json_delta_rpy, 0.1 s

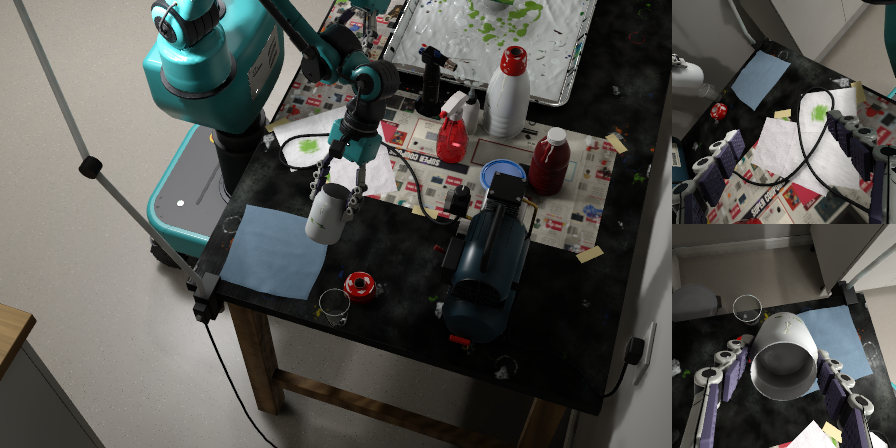R 465 -476 225, -17 -47 -86, -93 38 -2, 66. L 352 -102 215, -18 -76 -63, -80 49 -36, 92. Camera 847 -1361 1568, -22 52 -83, 94 34 -4

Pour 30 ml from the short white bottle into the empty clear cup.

{"right": {"position": {"x": 5.4, "y": -20.1, "z": -9.5}, "rotation": {"roll": -3.0, "pitch": 0.9, "yaw": 2.3}, "grip": 0.45}}
